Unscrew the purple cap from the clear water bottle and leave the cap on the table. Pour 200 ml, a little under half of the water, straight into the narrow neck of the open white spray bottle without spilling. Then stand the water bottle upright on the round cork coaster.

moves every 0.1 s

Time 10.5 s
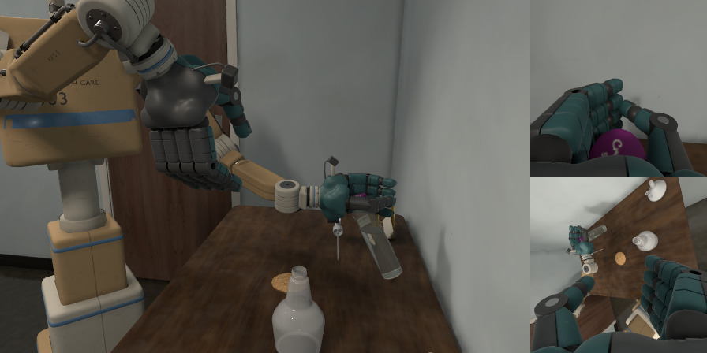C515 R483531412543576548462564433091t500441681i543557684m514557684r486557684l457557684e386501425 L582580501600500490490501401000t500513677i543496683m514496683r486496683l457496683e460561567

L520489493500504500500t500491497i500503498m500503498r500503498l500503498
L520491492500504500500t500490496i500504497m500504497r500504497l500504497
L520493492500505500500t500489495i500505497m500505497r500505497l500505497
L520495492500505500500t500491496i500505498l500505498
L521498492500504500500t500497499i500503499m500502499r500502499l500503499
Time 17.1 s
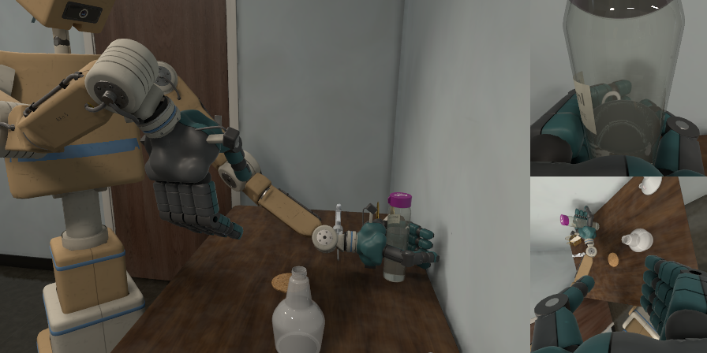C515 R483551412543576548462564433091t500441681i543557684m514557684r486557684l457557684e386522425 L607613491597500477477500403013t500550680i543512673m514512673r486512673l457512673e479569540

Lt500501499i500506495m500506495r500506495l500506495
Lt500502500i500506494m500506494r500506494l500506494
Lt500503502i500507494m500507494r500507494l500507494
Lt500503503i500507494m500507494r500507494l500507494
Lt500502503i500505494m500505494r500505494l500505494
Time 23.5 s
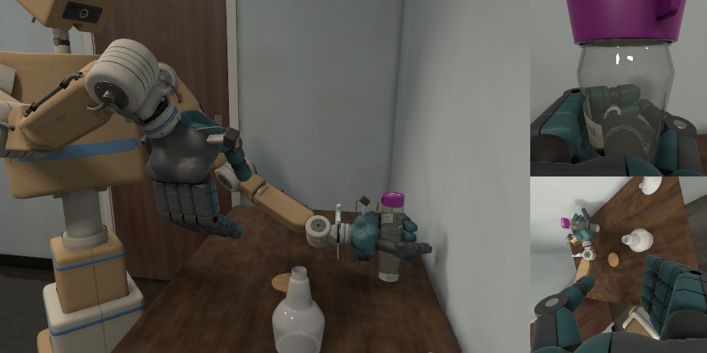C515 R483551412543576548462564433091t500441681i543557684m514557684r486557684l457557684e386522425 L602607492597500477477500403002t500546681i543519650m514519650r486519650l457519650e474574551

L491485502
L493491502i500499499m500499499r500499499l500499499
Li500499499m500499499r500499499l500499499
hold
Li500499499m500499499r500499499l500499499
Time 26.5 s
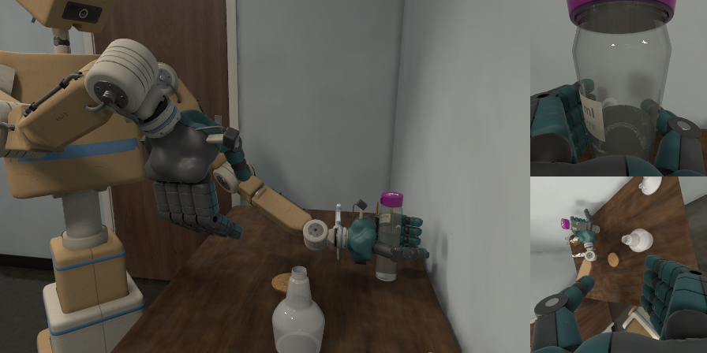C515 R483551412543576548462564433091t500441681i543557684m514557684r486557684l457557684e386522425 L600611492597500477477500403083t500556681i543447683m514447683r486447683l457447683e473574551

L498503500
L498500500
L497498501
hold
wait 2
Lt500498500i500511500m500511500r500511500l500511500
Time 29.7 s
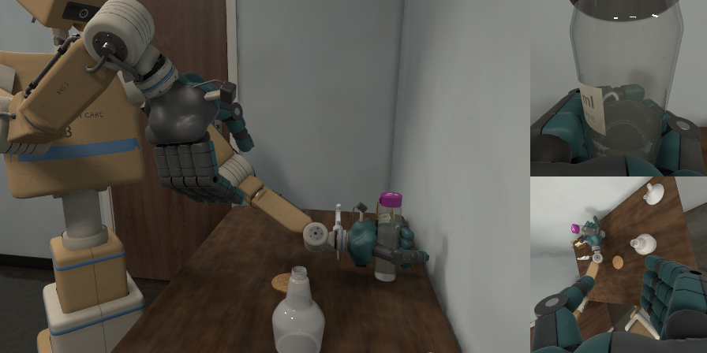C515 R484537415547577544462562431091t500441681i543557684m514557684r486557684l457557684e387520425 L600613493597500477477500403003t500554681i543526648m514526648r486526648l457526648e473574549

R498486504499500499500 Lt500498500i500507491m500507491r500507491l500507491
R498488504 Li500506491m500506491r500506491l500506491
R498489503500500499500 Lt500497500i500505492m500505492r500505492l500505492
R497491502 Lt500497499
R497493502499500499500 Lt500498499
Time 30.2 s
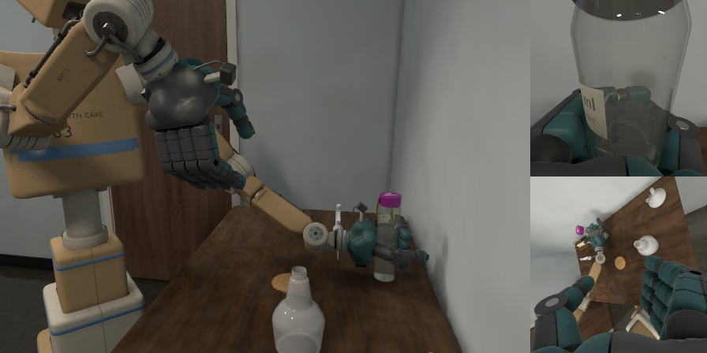C515 R485531416548577543463562431091t500441681i543557684m514557684r486557684l457557684e387518425 L600613493597500477477500403000t500552680i543530642m514530642r486530642l457530642e473574549

Lt500499499
hold
hold
hold
hold
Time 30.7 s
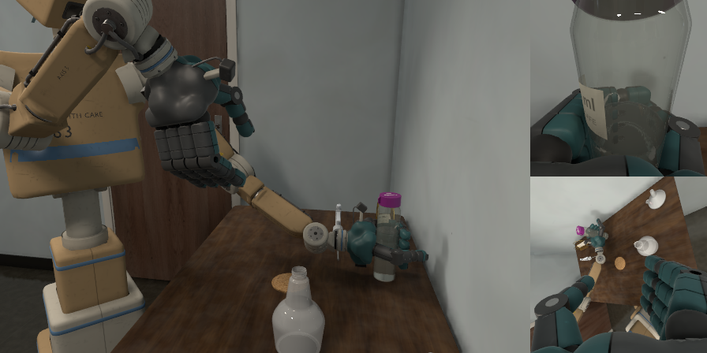C515 R485531416548577542463562430091t500441681i543557684m514557684r486557684l457557684e388519425 L600613493597500477477500403000t500551680i543530641m514530641r486530641l457530641e473574549

hold
R497497502
R495497502
R495497502
hold
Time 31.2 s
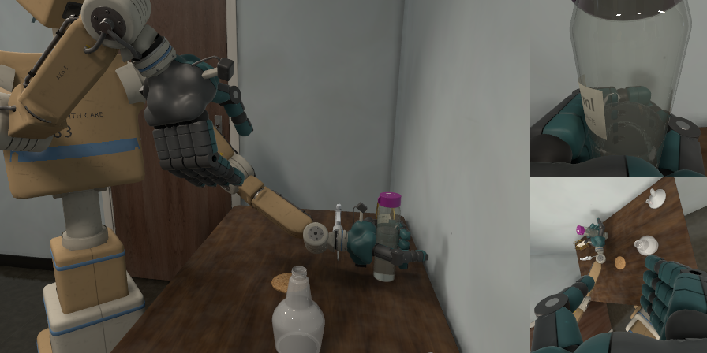C515 R484530416548577542463561430091t500441681i543557684m514557684r486557684l457557684e387519425 L600613493597500477477500403000t500551680i543531641m514531641r486531641l457531641e473574549

hold
L497495500
L497492501
L496485501
L495479501
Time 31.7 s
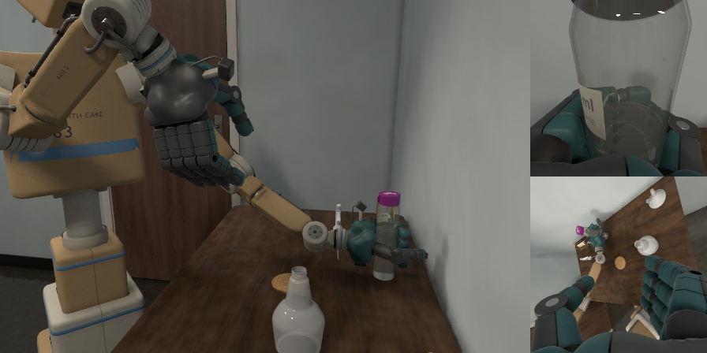C515 R484530416548577542463562430091t500441681i543557684m514557684r486557684l457557684e387519425 L600611493597500477477500403000t500551680i543531641m514531641r486531641l457531641e473575551

L492479501
L491483502
L493488502
hold
L499497500
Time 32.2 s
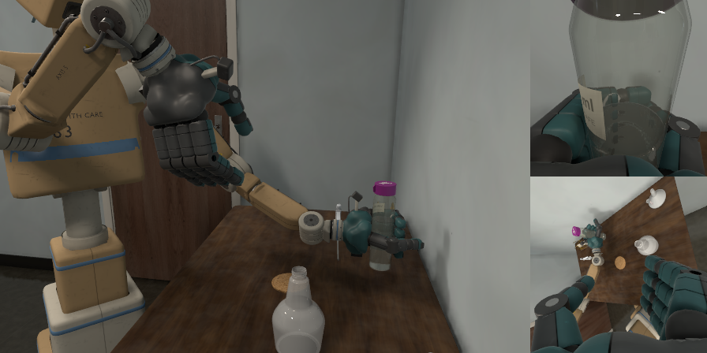C515 R484530416548577542463562430091t500441681i543557684m514557684r486557684l457557684e387519425 L597605493597500477477500403000t500551680i543531641m514531641r486531641l457531641e471575557

hold
hold
L498496500500500502500
hold
L494492497501501500500
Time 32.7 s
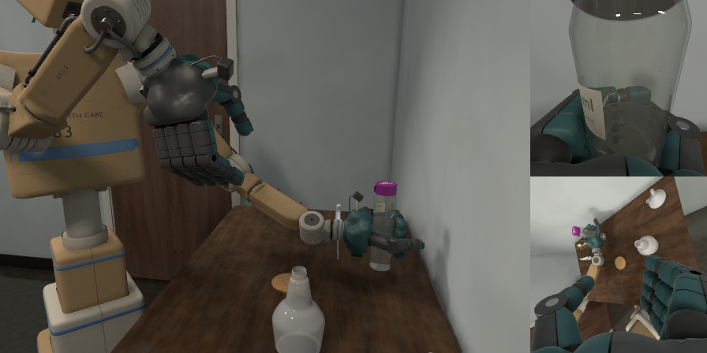C515 R484530416548577542463562430091t500441681i543557684m514557684r486557684l457557684e387519425 L597605493597500477477500403000t500551680i543531641m514531641r486531641l457531641e471575557

L487485489502501498500
L478477480504502496500
L471472472505502494500
L467471469506502493500
L465472467506502492500
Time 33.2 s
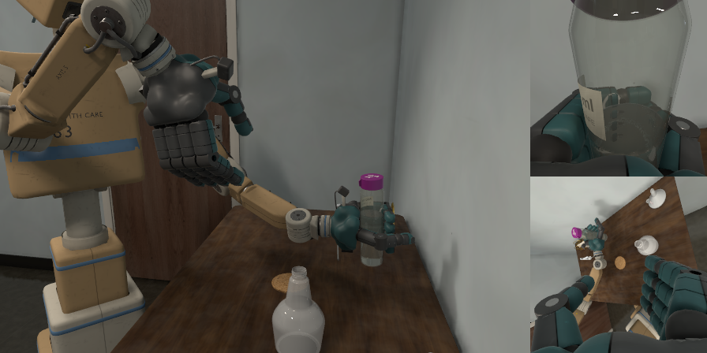C515 R484530416548577542463562430091t500441681i543557684m514557684r486557684l457557684e387519425 L585594482596493474475510404000t500551680i543531641m514531641r486531641l457531641e465579558

L464474466507502492500
L464475466507502493500
L463474466507503493500
L463475467507503493500
L462476467507502493500
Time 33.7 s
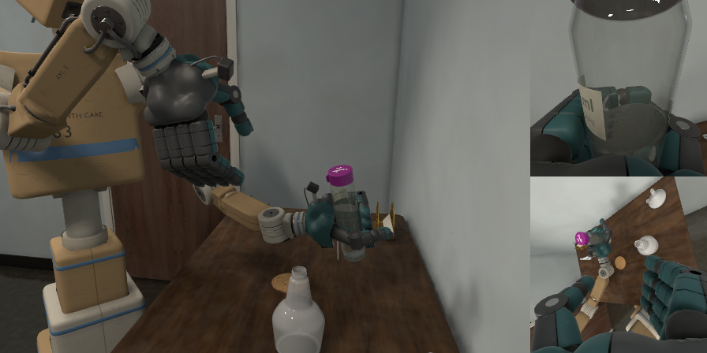C515 R484530416548577542463562430091t500441681i543557684m514557684r486557684l457557684e387519425 L565581464594483469474526407000t500551680i543531641m514531641r486531641l457531641e455586552

L461476467507502493500
L461476467508502494500
L461477467508503494500
L461478466508503494500
L460481466508502494500
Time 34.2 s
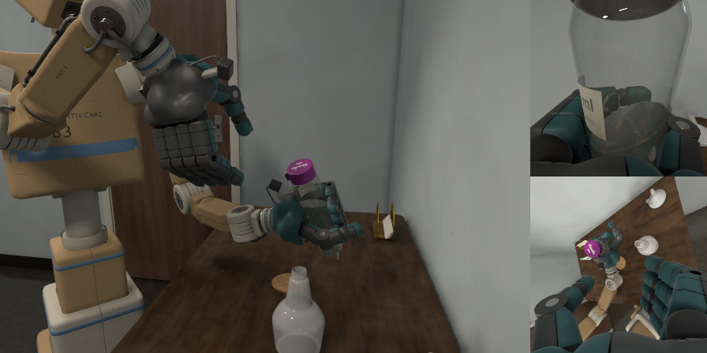C515 R484530416548577542463562430091t500441681i543557684m514557684r486557684l457557684e387519425 L544570446590476464476542413000t500551680i543531641m514531641r486531641l457531641e440590541

L461482468508503494500
L465486472508503495500
L471489477507502496500
R498498502 L477492482506502497500
L485495488504502498500
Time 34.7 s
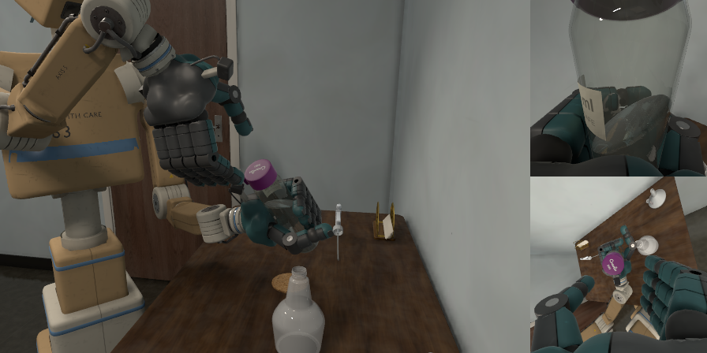C515 R484530416548577542463562430091t500441681i543557684m514557684r486557684l457557684e388519425 L528564433587473459479555419000t500551680i543531641m514531641r486531641l457531641e427591531

L493497495
hold
hold
hold
hold
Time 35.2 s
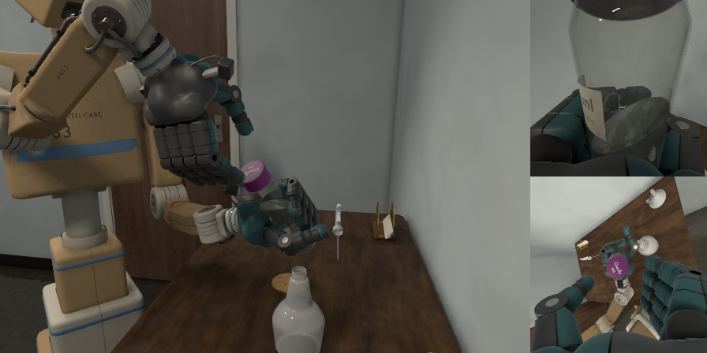C515 R484530417548577542463562430091t500441681i543557684m514557684r486557684l457557684e388519425 L526564431586472457478557421000t500551680i543531641m514531641r486531641l457531641e426591531

hold
L498499500
L499500500
hold
hold
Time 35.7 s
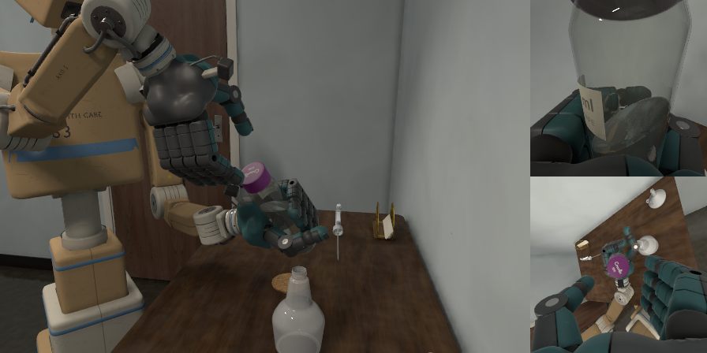C515 R484530416548577542463562430091t500441681i543557684m514557684r486557684l457557684e388519425 L526564431586472457478557421000t500551680i543531641m514531641r486531641l457531641e426591531

hold
R505508506t500505500i500494500m500494500r500494500l500494500
R513518511500500501500t500511500i500489500m500489500r500489500l500489500
R516523513t500503500i500499500m500499500r500499500l500499500
R515520512500499501500t500510499i500497500m500497500r500497500l500497500
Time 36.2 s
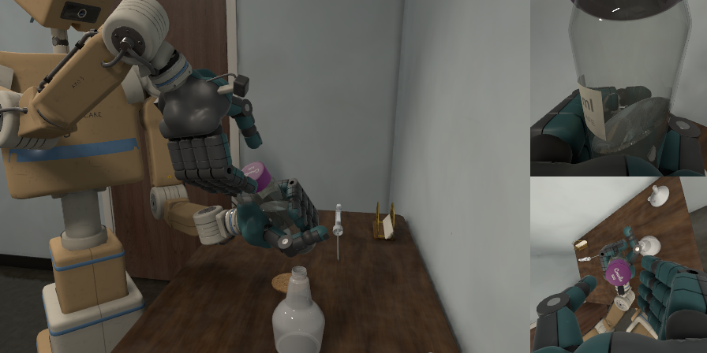C515 R490537420547577543463561430078t500446681i543550684m514550684r486550684l457550684e390519429 L526564431586472457478557421000t500551680i543531641m514531641r486531641l457531641e426591531

R510515509t500503500i500496500m500496500r500496500l500496500
R505509507t500505500i500495500m500495500r500495500l500495500 L497497500
Ri500495500m500495500r500495500l500495500
R497500501t500509499
R497498501t500501500
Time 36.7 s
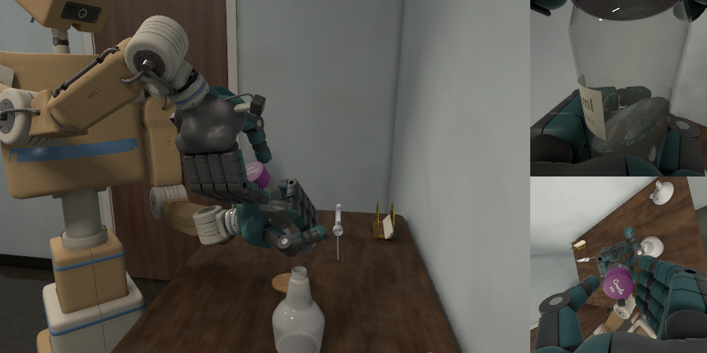C515 R494543422546577543463561430069t500451680i543546684m514546684r486546684l457546684e392518431 L526564431586472457478557421000t500551680i543531641m514531641r486531641l457531641e426591531

hold
Rt500498500
hold
Rt500513501i500492501m500492501r500492501l500492501
Rt500512502i500493501m500493501r500493501l500493501
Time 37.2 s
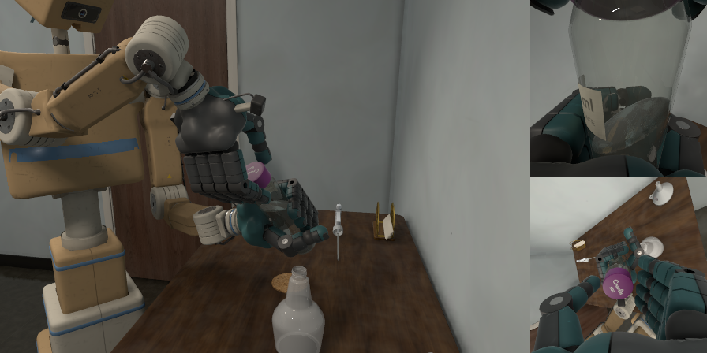C515 R494543422547577543463561430065t500453680i543544684m514544684r486544684l457544684e392518431 L526564431586472457478557421000t500551680i543531641m514531641r486531641l457531641e426591531

Rt500512502i500493501m500493501r500493501l500493501
Rt500512501i500492500m500492500r500492500l500492500
Rt500512500i500491500m500491500r500491500l500491500
Rt500514500i500491500m500491500r500491500l500491500
Ri500491499m500491499r500491499l500491499
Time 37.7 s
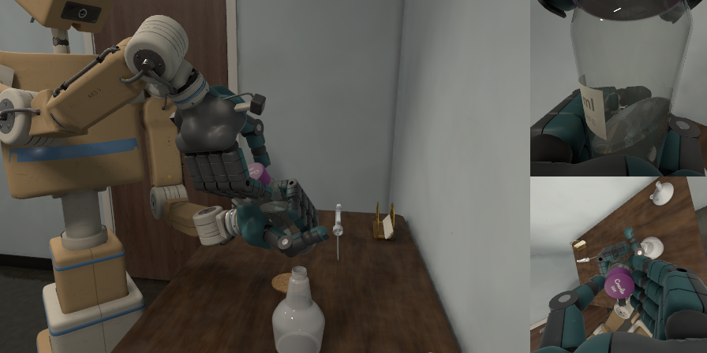C515 R494542422547577543463561430047t500462683i543535685m514535685r486535685l457535685e392518431 L526565431586472457479557421000t500551680i543531641m514531641r486531641l457531641e426591531

Ri500490499m500490499r500490499l500490499
Rt500514498
hold
Rt500516497m500493498r500493498
hold
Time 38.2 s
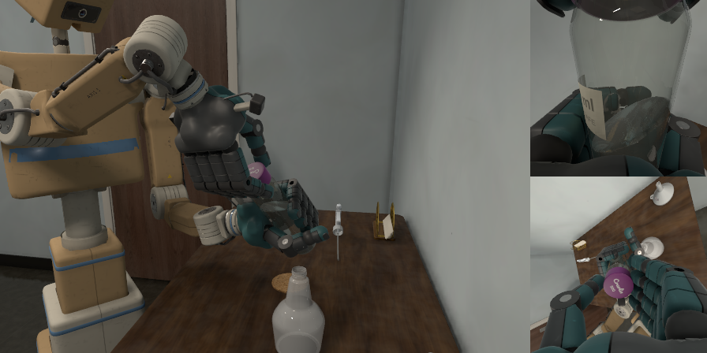C515 R494542422547577543463561430046t500461684i543533686m514533686r486533686l457533686e392518431 L526565431586472457478557421000t500551680i543531641m514531641r486531641l457531641e426591531

hold
R498500502497495497500
R498500502492488493500
R497499502487479489500
R497499502482471484500 Lt500504501
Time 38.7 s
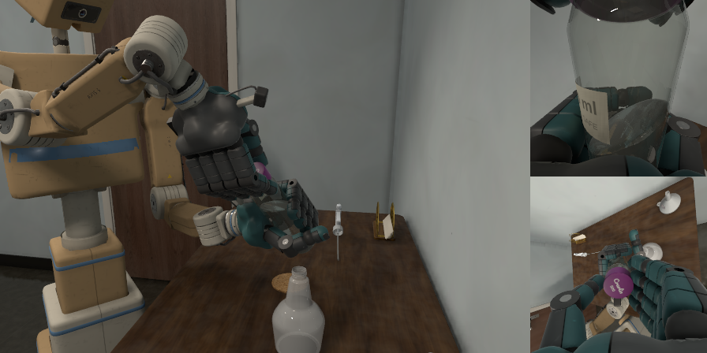C515 R494542422547577543477558422046t500461684i543533686m514533686r486533686l457533686e392518431 L526564431586472457479557420000t500551680i543531640m514531640r486531640l457531640e426591531

R497499501479465480500 Lt500506502
R497499501477461478500 Lt500506503
R497497501476460477500
R497497501475460477500 Lt500500502l500501499
R497498501475460477500 Lt500494500
